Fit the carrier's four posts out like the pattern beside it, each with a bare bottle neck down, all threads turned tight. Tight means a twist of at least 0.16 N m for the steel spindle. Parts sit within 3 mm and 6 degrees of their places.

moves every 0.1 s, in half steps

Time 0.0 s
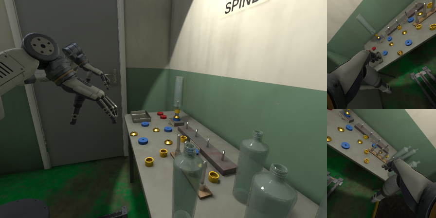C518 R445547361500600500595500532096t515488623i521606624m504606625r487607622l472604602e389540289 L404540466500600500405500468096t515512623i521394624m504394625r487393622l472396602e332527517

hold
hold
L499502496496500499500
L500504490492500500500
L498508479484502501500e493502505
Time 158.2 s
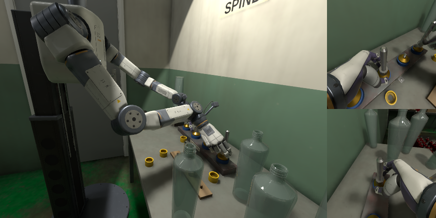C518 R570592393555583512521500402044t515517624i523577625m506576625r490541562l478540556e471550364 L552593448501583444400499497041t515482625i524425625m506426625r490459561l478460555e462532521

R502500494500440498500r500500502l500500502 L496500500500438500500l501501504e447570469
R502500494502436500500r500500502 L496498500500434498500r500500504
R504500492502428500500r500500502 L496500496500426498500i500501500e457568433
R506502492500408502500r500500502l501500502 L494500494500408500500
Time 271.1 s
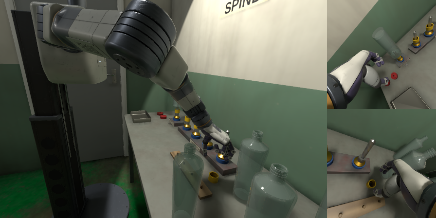C518 R554587373502600499597498477061t515509624i524584626m506585626r490541566l478539559e489494320 L494535524500600500401500486044t516483624i524424625m506423625r490460566l479461559e400481567

R506590484e508544524
R502582488e508538524
R502564494
R500536498
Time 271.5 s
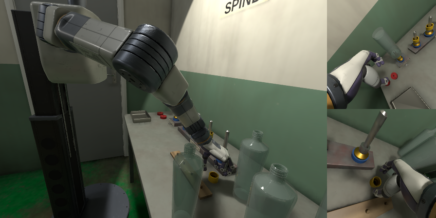C518 R554601371501600499597498477061t515509624i524584626m506585626r490541566l478539559e490501324 L494535524500600500401500486044t516483624i524424625m506423625r490460566l479461559e400481568

hold
hold
hold
hold
R502512500t500505500i500496500m500495500
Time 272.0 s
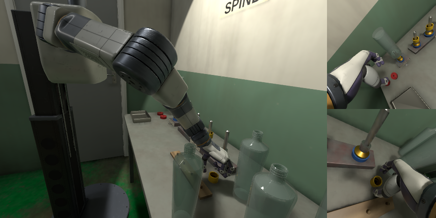C518 R554602371502600499597498477061t515509624i524584626m506585626r490541566l478539559e490502325 L494535524500600500401500486044t516483624i524424625m506423625r490460566l479461559e400481568

R502524498
R500530500i500496500m500495500
R500522500t500504500i500495500m500494500
R500512500t500504500i500495500m500494500
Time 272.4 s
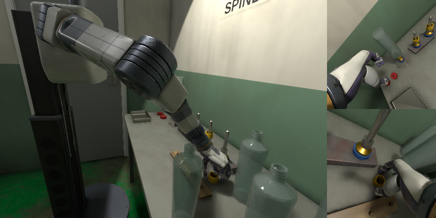C518 R554607371502600499597498477049t515514624i523579626m506578626r490541566l478539559e490505327 L494535524500600500401500486044t516483624i524424625m506423625r490460566l479461559e400481568

Rt500504500i500495500m500494500
Rt500504500i500494500m500494500
Rt500504500i500494500m500494500
Rt500504500i500494500m500494500
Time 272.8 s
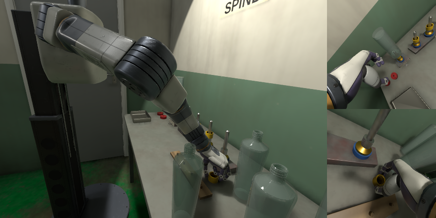C518 R554607371502600499597498477037t515519625i523572626m506570626r490541566l478539559e490506327 L494535524500600500401500486044t516483624i524424625m506423625r490460566l479461559e400481568

Rt500504500i500494500m500494500
Rt500505500i500494500m500494500
Rt499500500i500494500m500499500
Rt500507499i500497499m500497498
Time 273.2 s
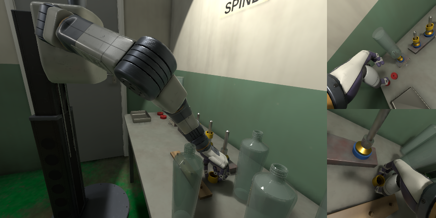C518 R554607371502600499597498477033t515519625i524567626m506567626r490541566l478539559e490506327 L494535524500600500401500486044t516483624i524424625m506423625r490460566l479461559e400481568

R500490500t501515497i499495498m500494497r500500497l501500498
R500472502t502518496i499495498m500493497
R500446506t501514497m500494498r500500497l501501497
R496420510r500500497e498452476
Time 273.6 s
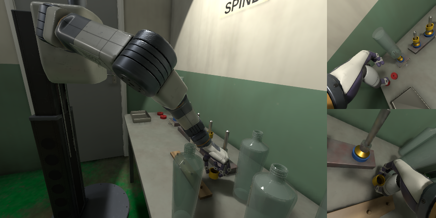C518 R554601371502600499597498477031t515521624i524568626m506567625r490541563l479540557e490503325 L494535524500600500401500486044t516483624i524424625m506423625r490460566l479461559e400481568

R496396516l501500498e497438472
R496376518r500500497l500500498e495428470
R496366520t501515497i499493498m499493497r500500497l500500498e491428470
R498366520t501517496i499492498m499492497l500500498e490436476
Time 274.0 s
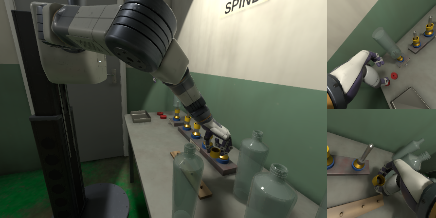C518 R553578375502600499597498477031t515521624i524567625m506566625r490541559l479540554e489491320 L494535524500600500401500486044t516483624i524424625m506423625r490460566l479461559e400481568

R500380520500498500500t501518496i499491498r500501497l500501498e490440480
R504400520500494500500l500501498
R508428520500492502500l500501498
R516452520500490502500r499501499
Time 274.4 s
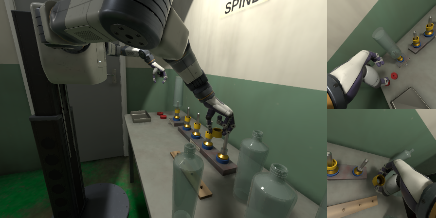C518 R554560378502600499598498480030t515521624i524567626m506566625r490541557l478541552e487482317 L494535524500600500401500487044t516483624i524424625m506423625r490460566l479461559e400482567

R526470524500486500500
R537478531500480500500t501512497i499494498m501494498r500501499l500501499
R549476541500474500500r500501499
R561472547500468500500e525484534
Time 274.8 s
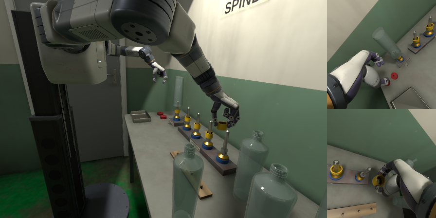C518 R561555385502600499600498494031t515521624i524567625m507566625r490542556l478542551e490480320 L494535524500600500401500486044t516483624i524424625m506423625r490460566l479461559e400482567

R563470549500466498500t501513498e525484536
R553474543500470498500t501514498e523484536
R537492531500478498500t501516497i499493498
R524510518500488500500m499493498
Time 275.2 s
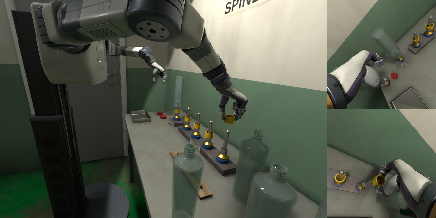C518 R570552392502600500599498511031t516521624i524567625m507566625r490543556l478542551e495477327 L494535524500600500401500486044t516483624i524424625m506423625r490460566l479461559e400482568

R514528508500494500500
R504546504
R502544500
Rt501513498i499495499m500495498
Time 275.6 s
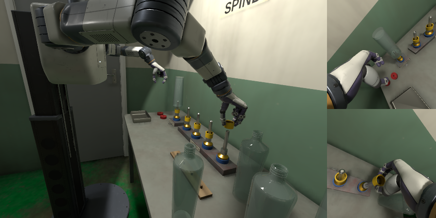C518 R572559393502600500599498514031t516521624i524567625m506566625r490543556l478542551e496481330 L494535524500600500401500486044t516483624i524424625m506423625r490460566l479461559e400482567

R500508500
hold
hold
R498506500
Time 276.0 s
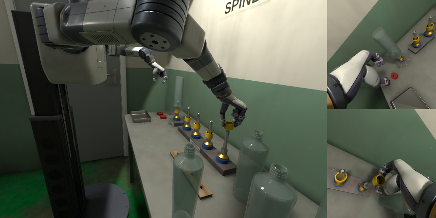C518 R572559393502600500599498514031t516521625i524568625m506567625r490543556l478542551e496482330 L494535524500600500401500486044t516483624i524424625m506423625r490460566l479461559e400482567

R498512500500500502500
R498518500
R500522500
R500534500
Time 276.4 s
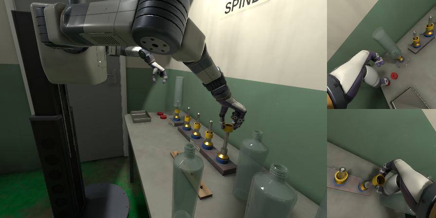C518 R571562393501600500599499513031t516521625i524568625m506567625r490543556l478542551e496483330 L494535524500600500401500486044t516483624i524424625m506423625r490460566l479461559e400482567

R500546500
R500552500e506520514
R500554500498500500500
R500554500
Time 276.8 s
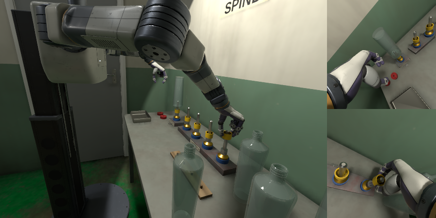C518 R571572393501600499599499514031t516521625i524568625m506567625r490543556l478542551e497487333 L494535524500600500401500486044t516483624i524424625m506423625r490460566l479461559e400481568

R498558500
R500554500t500512497i499494498
R500552500
R500540500
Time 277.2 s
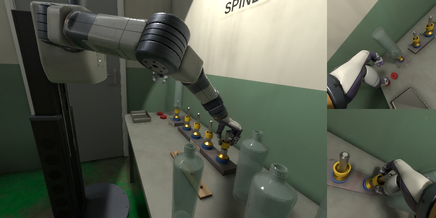C518 R571582393501600499599499514031t516521624i524568625m506567625r490543556l478542551e498493335 L494535524500600500401500486044t516483624i524424625m506423625r490460566l479461559e400481568

R500524502
hold
R500502500
hold
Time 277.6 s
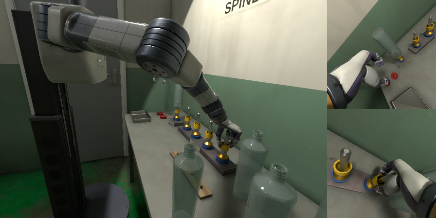C518 R571584393501600499599499514031t515521624i524568625m506567625r490543556l478542551e498495336 L494535524500600500401500486044t516483624i524424625m506423625r490460566l479461559e400481568

hold
Rt500506499i500497499m500497499
R500498500t500501500i500500501m500499500
R500494500t500498500i500502500m500502500
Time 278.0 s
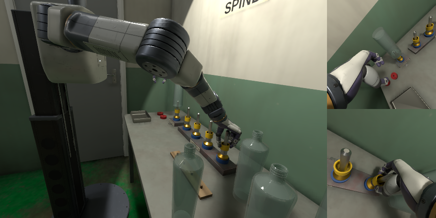C518 R571584393501600499599499514033t515520624i524569625m506567626r490543556l478542551e498496336 L494535524500600500401500486044t516483624i524424625m506423625r490460566l479461559e400481568

R500490500t500496500i500504500m500504500
R500474498t500491500i500511500m500514500r500499502l500499501
R500454498t500491500m500513500r500497503l501497503e498468486
R500424500t500496500m500509500r500498506l500499504e498450482
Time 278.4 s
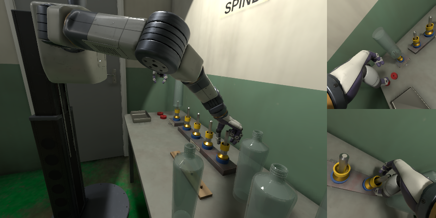C518 R571578393502600499599499514053t515512624i524579625m506580626r490541558l478540552e498493335 L494535524500600500401500486044t516483624i524424625m506423625r490460566l479461559e400481568

R500406502m500502500r500499504l501498504e496440480
R500400500t500502500r500500503l501499506
R500412500r500500502
R500444500r500500502
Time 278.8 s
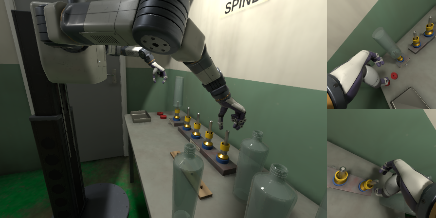C518 R571561393502600499599498513052t515513624i524580625m506581626r490540562l479539558e497483331 L494535524500600500401500486044t516483624i524424625m506423625r490460566l479461559e400481568

R500476500r500500502
Rr500500502l500500501
Rr500500502
Rr500500502
Rt500499500i500502500
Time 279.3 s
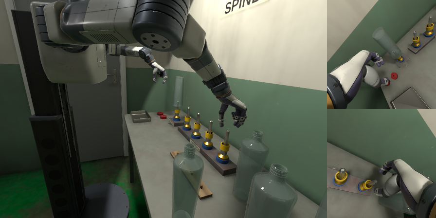C518 R571560393501600499599499514052t515513624i524580625m506581626r490540565l479539560e496481330 L494535524500600500401500486044t516483624i524424625m506423625r490460566l479461559e400481568

Rt500494501i499508501m500504500r500500503l500500501
Rt500485501i498514501m500512501r499502527l501498514
Rt500479499i498521499m499521500r496528551l499510538
Rt500481498i498518498m498521500r496553552l494541547
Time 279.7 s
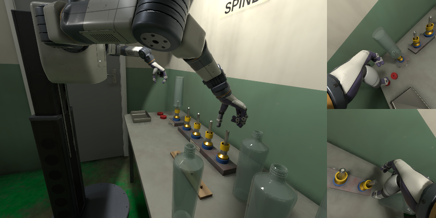C518 R571560393501600499599499514085t515497625i522598626m505596626r488550605l479539586e496481330 L494535524500600500401500486044t516483624i524424625m506423625r490460566l479461559e400481568

Rt500488498i499512498m498515499r498564530l492562530
Rr501538508l494552508
Rr501518498l498528495
Rr500508498l500510495
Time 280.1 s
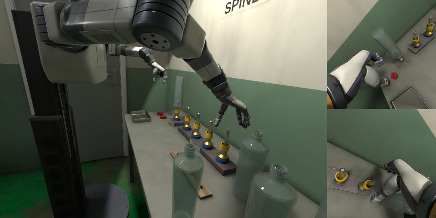C518 R571560393501600499599499514096t515488623i521605625m504606626r488602623l472599605e496482330 L494535524500600500401500486044t516483624i524424625m506423625r490460566l479461559e400481568

R500490500l500506497
R500474498
R496452494502500500500r500501500
R490434488504502500500
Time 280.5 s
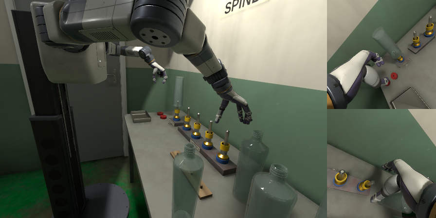C518 R571554392501600499599499514096t515488623i521604625m504606626r487607622l472604603e496480329 L494535524500600500401500486044t516483624i524424625m506423625r490460566l479461559e400481568

R480428476506502498500e473462460
R471430463510504496500
R463446451512506496500
R457464447514506496500
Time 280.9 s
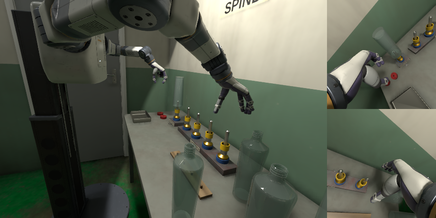C518 R565542386504600506599496510096t515488623i521604625m504607626r487607622l472604603e489474319 L494535524500600500401500486044t516483624i524424625m506423625r490460566l479461559e400481567

R459482449512506496500
R465494455512506496500
R467500459512506496500
R465502457512506496500
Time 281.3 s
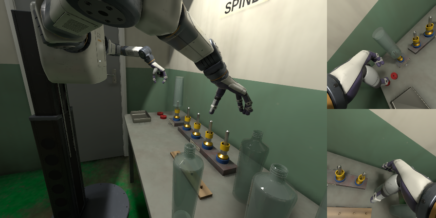C518 R559541377507599514600492506096t515488623i521604625m504607626r487607622l472604603e479475309 L494535524500600500401500486044t516483624i524424625m506423625r490460566l479461559e400481567

R455502447514506494500
R445504433518508494500
R433508417522510492500
R422510405526514490500
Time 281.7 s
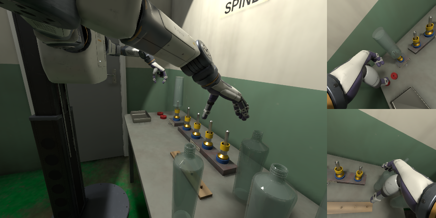C518 R548541365513596525599487499096t515488623i521604625m504607626r487607622l472604603e464479297 L494535524500600500401500486044t516483624i524424625m506423625r490460566l479461559e400481567

R414512396530516489500
R408516392534516489500
R404520388538518487500
R404526390540518487500e330510483
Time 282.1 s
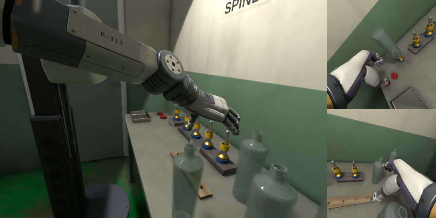C518 R532544345524587543597481484096t515488623i521604625m504607626r487607622l472604603e433482287 L494535524500600500401500486044t516483624i524424625m506423625r490460566l479461559e400481568

R406530392542520487500e342512499
R408536396544520485500
R408542398546522483500
R408552402548524483500
